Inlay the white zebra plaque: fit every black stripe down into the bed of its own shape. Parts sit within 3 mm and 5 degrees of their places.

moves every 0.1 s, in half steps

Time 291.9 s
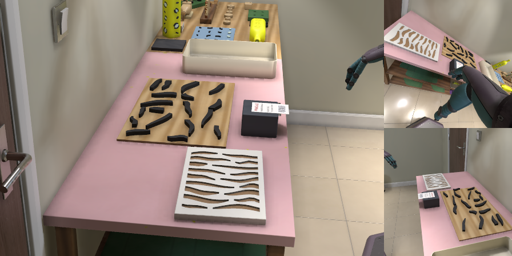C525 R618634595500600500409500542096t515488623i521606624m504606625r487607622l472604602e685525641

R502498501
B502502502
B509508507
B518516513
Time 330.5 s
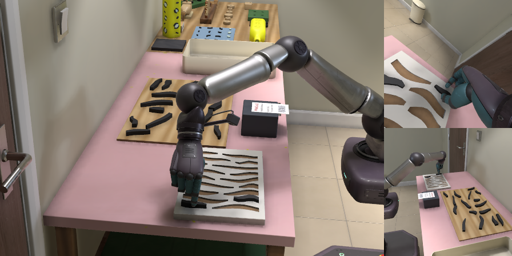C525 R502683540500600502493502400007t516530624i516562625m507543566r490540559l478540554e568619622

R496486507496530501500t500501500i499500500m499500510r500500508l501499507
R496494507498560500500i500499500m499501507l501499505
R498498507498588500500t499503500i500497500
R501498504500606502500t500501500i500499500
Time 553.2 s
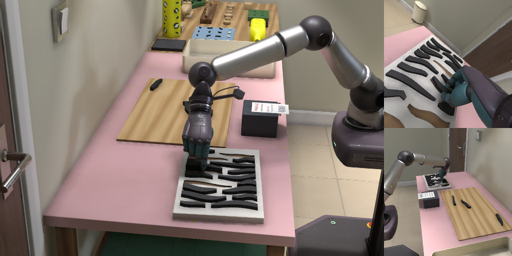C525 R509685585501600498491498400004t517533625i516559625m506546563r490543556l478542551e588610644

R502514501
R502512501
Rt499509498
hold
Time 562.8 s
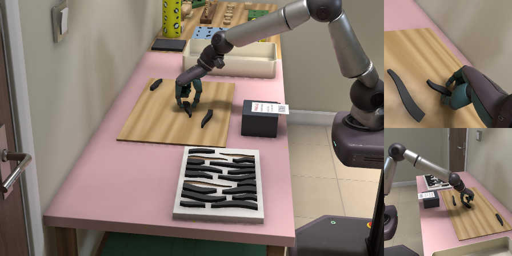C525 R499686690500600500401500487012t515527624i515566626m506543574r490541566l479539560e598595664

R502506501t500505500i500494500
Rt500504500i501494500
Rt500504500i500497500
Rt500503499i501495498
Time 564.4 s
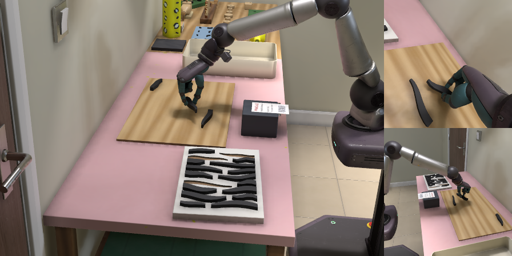C525 R501678676500600500406500467005t515532624i516560625m507544565r490541557l479540552e603592664

R518486382498450500500e510496489
R518488382498450500500e506498490
R518490382500450500500t501509498r499501499l500501499e501502489
R518492382500450500500e497504488
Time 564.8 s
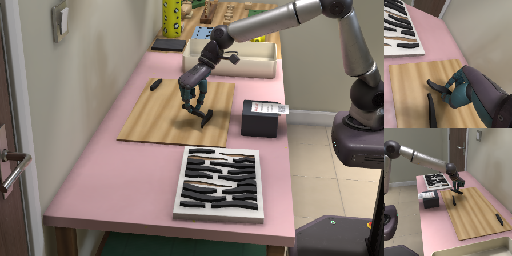C525 R503676658500600500418500443005t515532624i516560625m507545563r490542556l478541551e605592662

R518494382500450500500e492508485
R518496384498450500500e488510485
R518498382498450500500
R518500382498448500500
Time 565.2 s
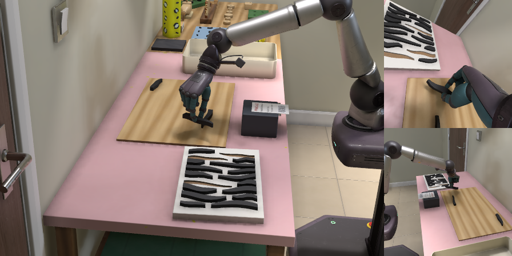C525 R506676639500600500436500423005t515532624i516560625m507545563r490543556l478542551e603593660

R518502382498450500500
R518502382500450500500
R518506382500450500500
R518508384500450500500
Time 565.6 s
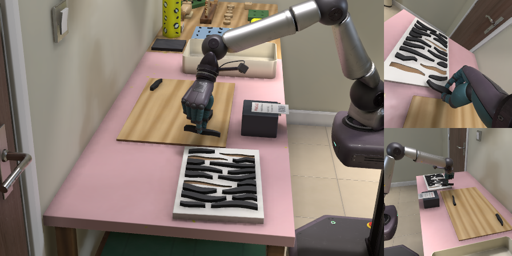C525 R509676621500600500459500409005t515532624i516560625m507545563r490543556l478542551e600596656

R516514391498452500500
R514516401498456500500e464536466
R513520422498466500500
R511522446500476500500
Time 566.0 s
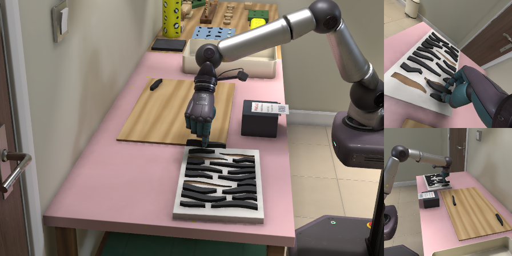C525 R511679605500600500482500402005t515532624i516560625m507545563r490543556l478542551e594601652

R507518469
R504510484
R503502495498498500500
hold
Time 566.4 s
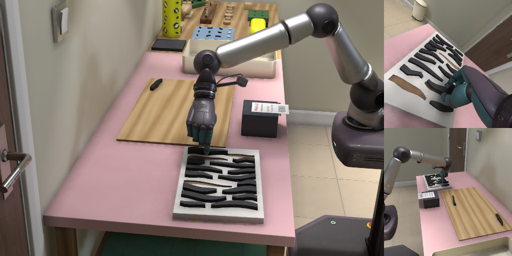C525 R512681601500600500488500401005t515532624i516560625m507545563r490543556l478542551e593603650

hold
hold
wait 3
R500506502502500500500
R500512500
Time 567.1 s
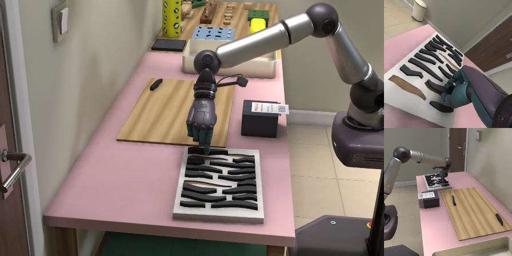C525 R512681601500600500488500401005t515532624i516560625m507545563r490543556l478542551e593603650

R500516500502502500500
R502516500
R502514501
R502512501
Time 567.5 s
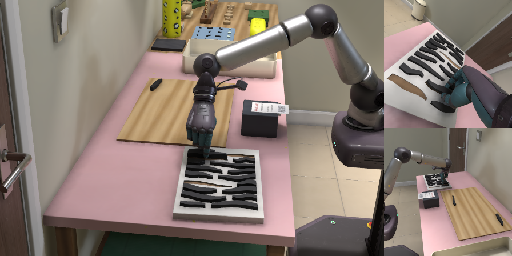C525 R512684601501600501487501401005t515532624i516560625m507545563r490543556l478542551e592603649

R502514501
R502514501
R502512501
hold
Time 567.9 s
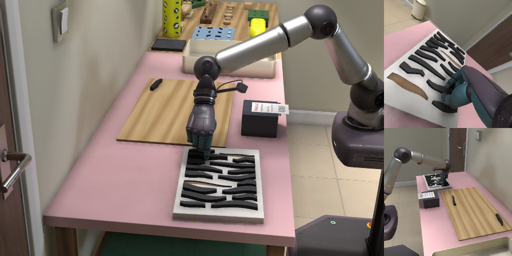C525 R512686601500600501487501401005t515532624i516559625m507545563r490543556l478542551e592604649

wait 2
R501502504t501505499i501496499
R500498502t500501500i500500501
R500496502t500498500i500502500
Rt500496500i500504500
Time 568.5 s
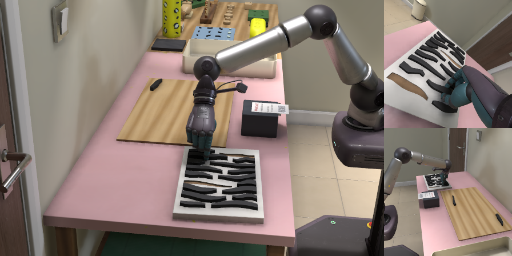C525 R512686601500600501487501401007t516530625i516560626m507545563r490543556l478542551e591604649

R502490501
R503482503i499503500
R502474501t499500500i499502500m500500502r500499501l500499501
R503474503500502500500t499496500i499506500m500498504r501497503
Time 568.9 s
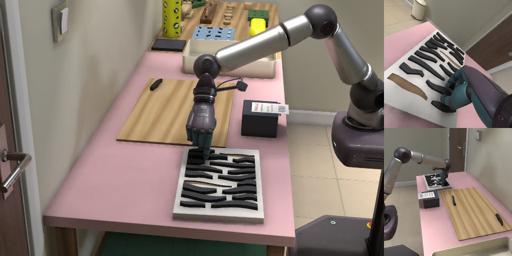C525 R512684601501600501487501401012t516527624i515564625m507545563r490542556l478542551e592603650

R500480506500512500500m500499507r500498506l501498505
R499488511498530500500t500497500m500500505l501499503
R499494511498560500500m500500503r500500503l501499506
R500496508500588502500m500500502r500500502e570462474
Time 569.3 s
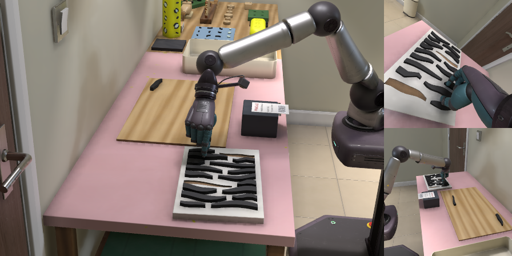C525 R511682602501600500474500403017t515524624i515570625m507543570r490540562l478540556e595601650

R503498503500608502500m499500502r500500502l500499504e585464454
R503498503500618502500m499500502r500500502
R503498503500622502500m500500502r500500502
R501496504500622502500m500500502r500500502e593516386
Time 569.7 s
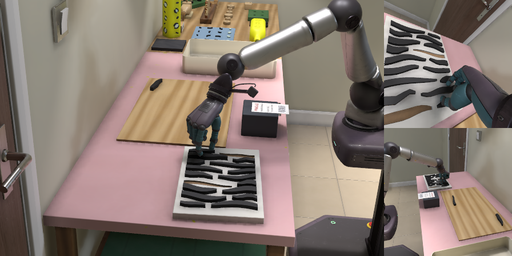C525 R511682602502600501425502434018t515524624i515570625m506543572r490540564l478539559e608596642

R500496502500622502500m500500502
R500494500501620504500m500501502
R500490498501604504500
R501492498501584506500e550582386
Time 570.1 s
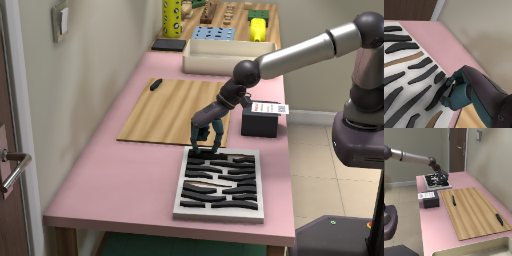C525 R511683602502600500400502491018t515524624i515570625m506544574r490540566l478539560e621604622

R502498500501554504500e530564422
R502510500
R502518501
R500524502
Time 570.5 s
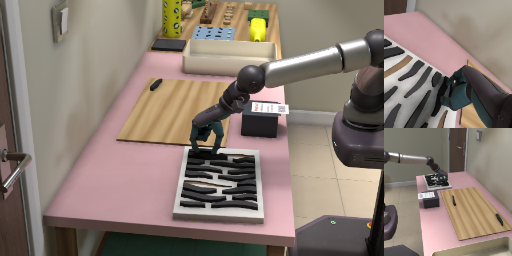C525 R511683602500600500401500514017t515524624i515569625m506544574r490540566l478539560e625612612

R502530501i500501500
R502534501
R504534501
hold
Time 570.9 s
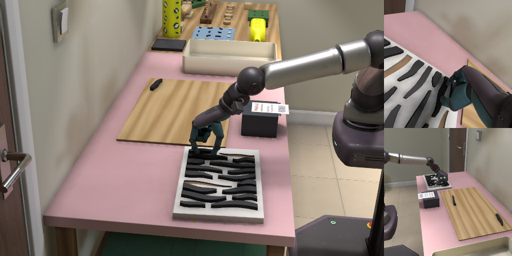C525 R511684602500600499401500515018t515523624i515569625m506544574r490540566l478539560e624612612

hold
Rm500500499
Rr500500499l501500499
Rm500500498
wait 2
R502516501
R501498504t500499500i500502500m500500501
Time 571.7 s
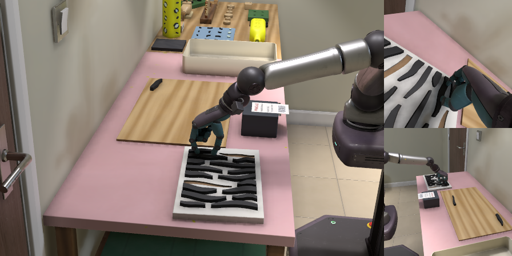C525 R511684602500600499401500515018t515523624i515569625m506544573r490540565l479539559e624612612

R496478526t500498500i500503500r500500501l500500501
R489460552502500500500t500497500m500500502
R478452592500502502500i500503501
R470460619500504500500
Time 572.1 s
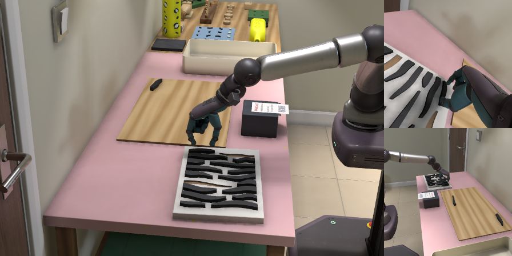C525 R508679610500600500401500515022t515521624i515573625m507544574r490540566l479539560e623609615

R466474636500504500500
R463482646500504500500e456470554
R464486650
R462490650500504502500
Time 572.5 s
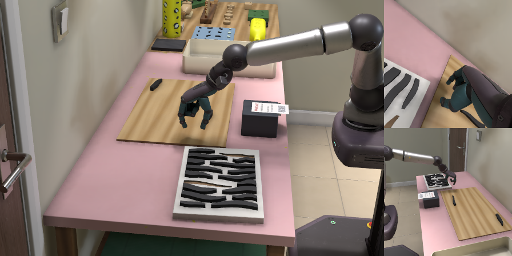C525 R502676632500600500401500517023t515521624i515573626m507544574r490540566l479539560e616604624

R462492650
R462494650500504500500t500501500i500498499
R462494650500504500500
R462496650500504500500i500499500e440496565
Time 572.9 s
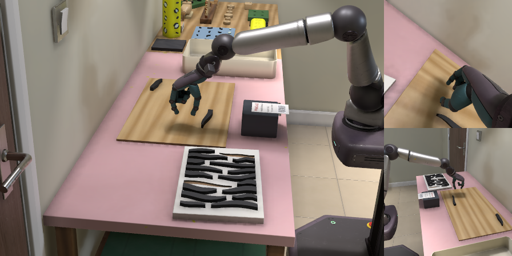C525 R496676655501600500402501519021t515521624i515571625m507544574r490540566l479539560e608601634

R462496650500504502500t500505500i500496500m500500499r500500499l500500499e440502565
R464498651500504502500t500503500i500498500m499500500r500501500l501500500e438506565
R464500650t500503500i500497500l501500500
R462498652500504500500r500500501l500500501
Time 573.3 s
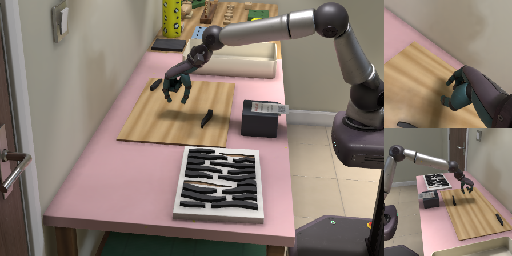C525 R489676678500600500402500521016t515525624i515569625m506544574r490540566l479539559e598601644

R462500650500504500500t500503500i500497500m500500499l499500500
R462502650500504500500t500501500i499498500m501500500
R462504650500504502500t500503499i500496499r500500499l500500499
R464504651500504502500t500499500i499500500m500500501r500501500l501500500e435540585
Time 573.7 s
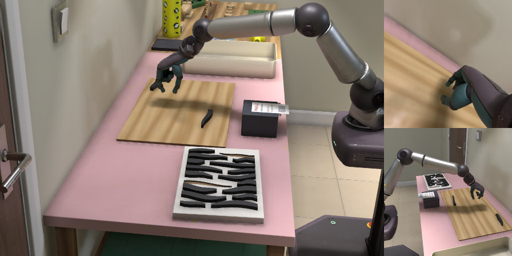C525 R482676701501600500403501523012t515527624i515566625m507544574r490540566l478539559e588604657

R464506651500504502500t500500501i500501500r500501500
R464508650500504500500t500499501r500500501
R462510650500504502500
R463512648500504502500
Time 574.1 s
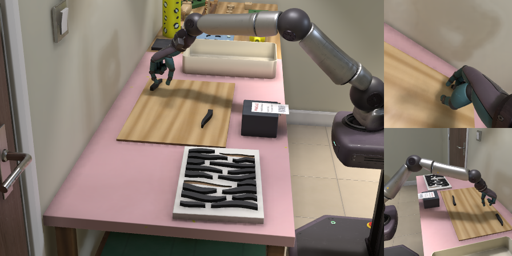C525 R476677723501600500403501525014t515526625i515568625m506544574r490540566l479539560e578612671

R465516639499504502500
R470518625
R477520599
R485522572500502500500
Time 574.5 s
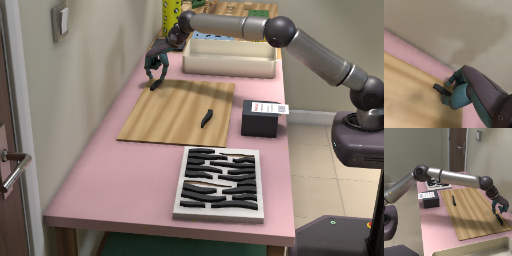C525 R471680742500600500404500526014t515526625i515568625m506544574r490540567l479539560e571622687

R492516541
hold
hold
hold
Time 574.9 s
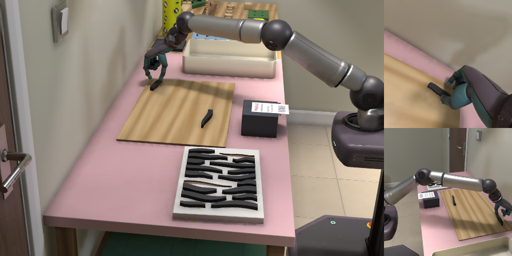C525 R470682746501600500404501527014t515526625i515568625m506544574r490540567l479539560e570626691

hold
hold
hold
hold
hold
R501498498
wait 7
R504508501
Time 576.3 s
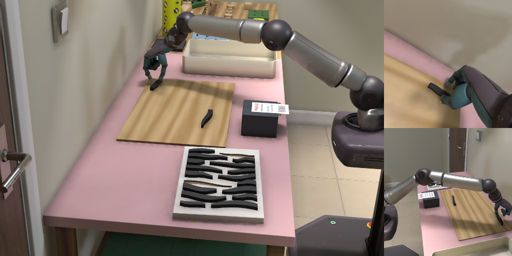C525 R470682745500600500404500527014t515526625i515568625m506544574r490540567l479539560e570626691

R506516500
R506524500
R504524501
R504520501
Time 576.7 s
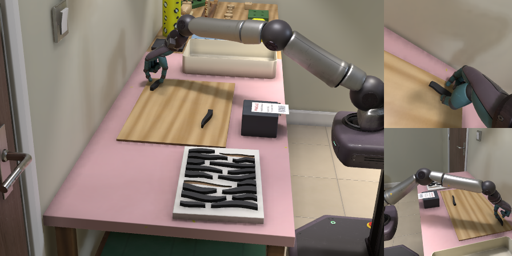C525 R470685746500600500404500527014t515526625i515568625m506544574r490540566l479539560e570626691

R502514501t500506500i500496501
R502508500
R502504500t500506500i500495500
R502502500t500505500i501492500
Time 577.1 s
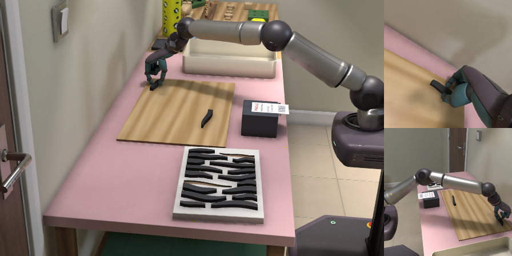C525 R470687746500600500404500527007t515532625i515564626m506544574r490540567l479539560e569626691

Rt500505500
Rt500503499i500497499r500500499
Rt501507497i501493497m500500498r500500498l500500499
Rt501510496i501491496m500500497r500500497l500500497
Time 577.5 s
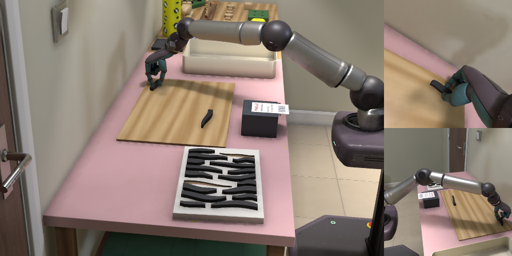C525 R470687746500600500404500527004t515533625i516561626m506544574r490540566l479539559e569626691

Rt501509497m500500497r500500497l501500497
R502496500t501510497i502491497m500500497r500500497
R502480500t501509498m500500497r500500497l501501497e499502494
R505462495m500500497r500500497
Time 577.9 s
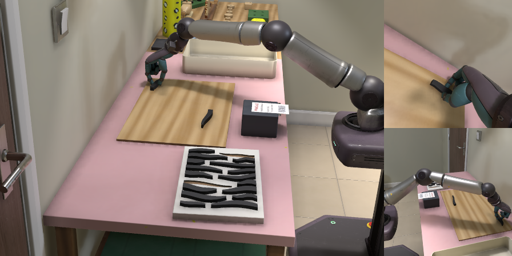C525 R470687746501600500404501527004t515533624i516561625m506544570r490540562l479539556e569626690

R515452469500490502500
R530452439500478500500i500491497m500500497r500500497l500500498
R544462404500466500500
R554470379500458500500
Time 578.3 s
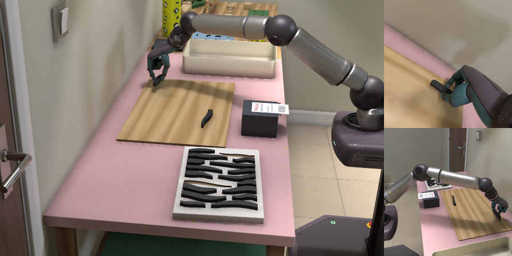C525 R473680739500600500402500519004t515533624i515561625m506544567r491540559l479540553e573619686

R561478365500452500500m500500497r499501498l500501499
R565484358500450500500e567420448
R567488357500448498500e567430454
R565490356500448498500m500501498r500501499l500501499e566438459
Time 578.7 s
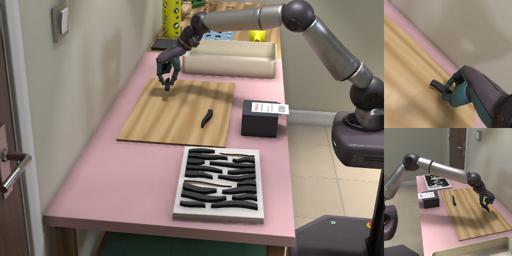C525 R483677718500600501400500493004t515533624i515561625m506544564r490541557l479541552e583606677

R565490358500448498500e563444465
R565492356498448500500e562450470
R567494355498448500500t501510497r500502499
R567494357498448500500
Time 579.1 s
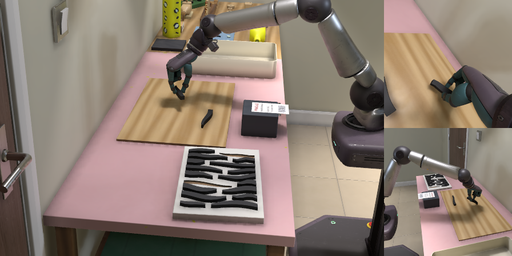C525 R493676696500600501406500466005t515533624i515561625m506545563r490542556l478542551e594597672

R565496358500448498500
R565496358500448498500
R565498358500450498500
R567498357500450500500
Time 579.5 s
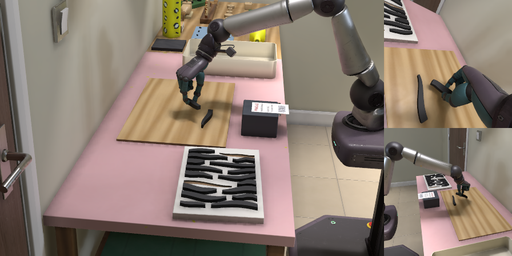C525 R503676674500600501419501442004t515534624i515561625m506545563r490543556l478542551e602592670

R567498357500450500500
R565498358500448500500e532486480
R565500358498448500500e525490477
R565502358498448499500
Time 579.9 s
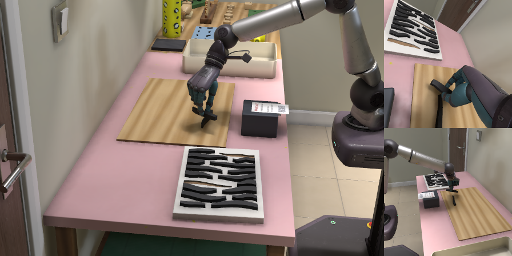C525 R513676652500600501437501422004t515534624i515561625m506545563r490543556l478542551e608589667

R567504357498448499500
R566506360500450500500
R566508360500450500500
R564510362500450500500
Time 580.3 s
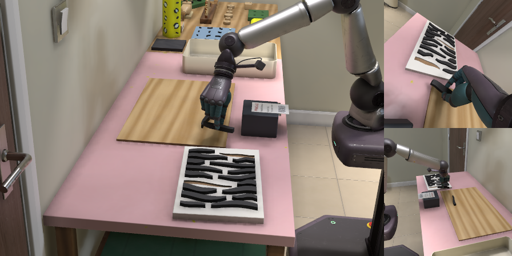C525 R523677630500600501461501408004t515534624i515561625m506545563r490543556l478542551e611589664

R560512371500454500500
R554516385498458500500
R543518411498468500500
R531520436498476500500
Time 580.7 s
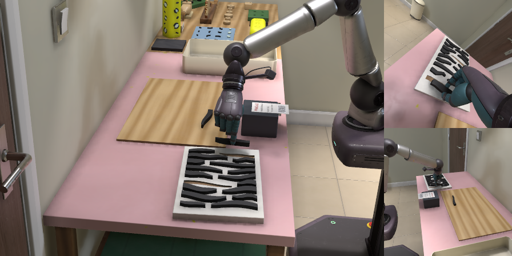C525 R532680611500600501483501401004t515534624i515561625m506545563r490543556l478542551e609590660

R520514464
R510508483
hold
hold
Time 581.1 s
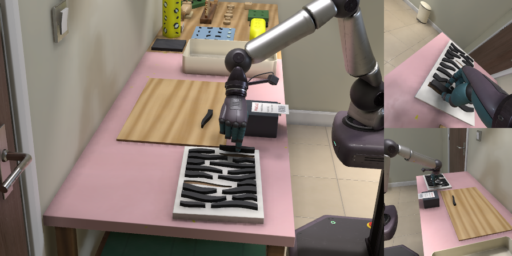C525 R534682606500600500489500401004t515534624i515561625m506545563r490543556l478542551e608590659

hold
R502498501
hold
hold
hold
R503498503
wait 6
R500504502502500500500
R500510502
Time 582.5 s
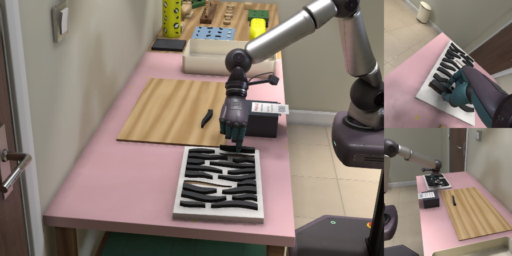C525 R534682606500600500489500401004t515534624i515561625m506545563r490543556l478542551e608590659

R500514502
R500514502
R502514501e498504490
R502512501
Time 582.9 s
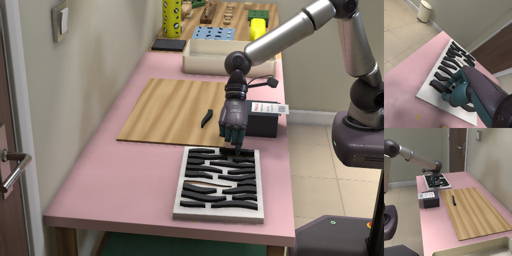C525 R534684607500600501489501401004t515534624i515561625m506545563r490543556l478542551e607591658

R502514501
R502514501
R502512501
hold
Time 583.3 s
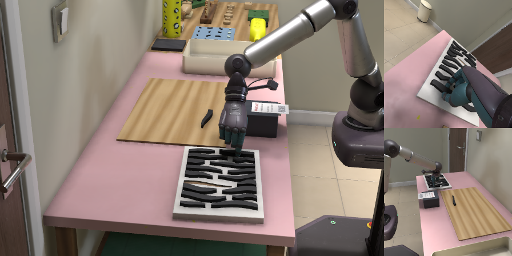C525 R534686606500600501489501401004t515534624i515561625m506545563r490543556l478542551e607591657

hold
R502506501502500500500
hold
hold
hold
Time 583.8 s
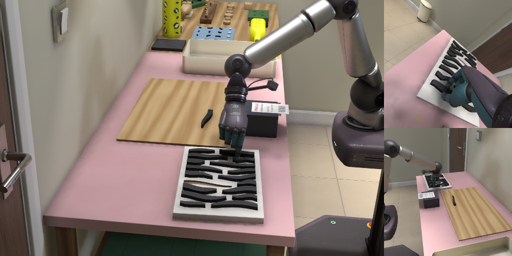C525 R534686606500600501489501401005t515533624i515561625m506545563r490543556l478542551e607591657

R503502503t500507498i501494499
R503498503t500502500i500498500
Rt500499500i500501500
R503496503t500497500i500503500
R502490501t500496500i500504500
R502482501
R502474501t500497500i500501500m500500501r500499501l500500501
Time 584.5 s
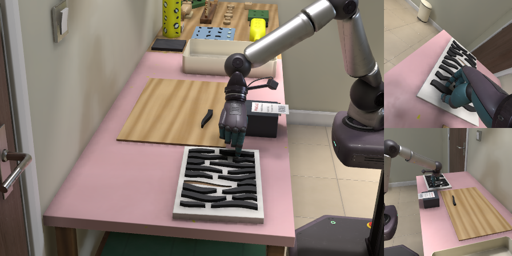C525 R534685607500600502489502401011t515529625i515565626m506545563r490543556l478542551e607591657

R502472501500502500500t500496500i500502500m500499505r500498504l500498504
R500478502498514500500i500502500m500498507r500499503l500499503
R500486502496532501500i500502500m500499508r500499506l501498505
R501492504496560501500r500499505l500500503
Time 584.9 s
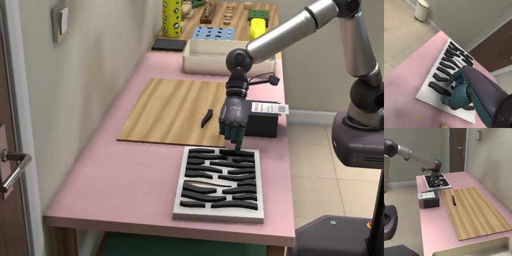C525 R534682607500600501483501401014t515526625i515568626m506543570r490541560l478540555e610590658

R503496503498586500500m500500504r500500504l500500503
R502498501500604500500r500500502l500500502
R504498501500610500500m500500502r500500502
R502498501500608502500e577490452
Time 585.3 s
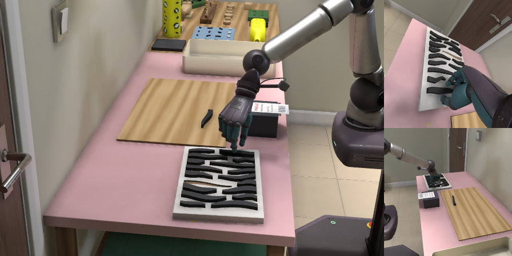C525 R534682607501600501439502421015t515525625i515568626m507543573r490541565l478540558e620586657

R502496501499602502500l501500501
R500496500499598502500
R500496500500598502500e579530381
R500496500500598502500
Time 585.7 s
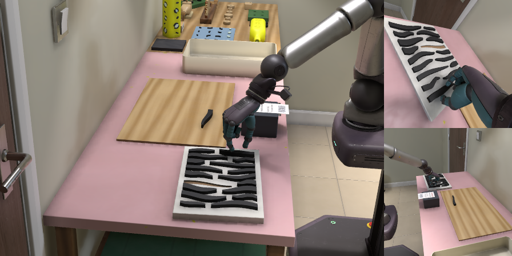C525 R534682607502600500407502464015t515525625i515568626m507543574r490541565l479540559e631587646

R500492500503590503500
R500490500501578506500
R500496500501556506500
R502508500
